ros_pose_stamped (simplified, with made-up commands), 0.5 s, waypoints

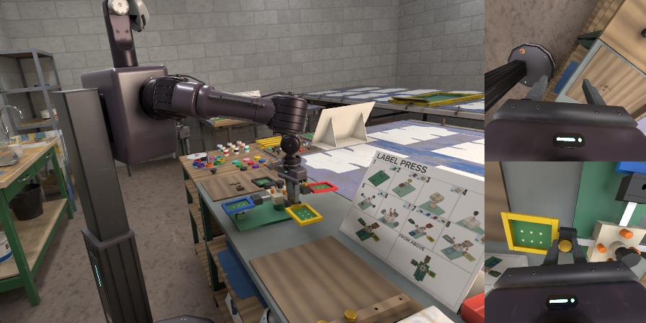R 456 -297 101, 0 0 -100, 21 98 0, 24. L 356 288 212, 0 0 -100, 100 5 0, 70. Base. Camera -350 -961 575, 63 72 -29, 73 -67 -9
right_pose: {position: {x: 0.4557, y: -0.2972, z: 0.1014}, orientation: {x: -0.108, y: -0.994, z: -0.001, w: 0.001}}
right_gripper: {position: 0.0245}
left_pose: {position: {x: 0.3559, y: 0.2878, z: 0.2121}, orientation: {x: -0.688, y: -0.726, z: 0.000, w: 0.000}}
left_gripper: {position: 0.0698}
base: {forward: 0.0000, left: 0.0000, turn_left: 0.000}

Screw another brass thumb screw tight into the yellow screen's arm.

right_pose: {position: {x: 0.4556, y: -0.2976, z: 0.1012}, orientation: {x: -0.156, y: -0.988, z: 0.000, w: -0.001}}
right_gripper: {position: 0.0395}
left_pose: {position: {x: 0.3562, y: 0.2876, z: 0.2120}, orientation: {x: -0.688, y: -0.726, z: 0.000, w: 0.000}}
left_gripper: {position: 0.0703}
base: {forward: 0.0000, left: -0.0001, turn_left: 0.000}
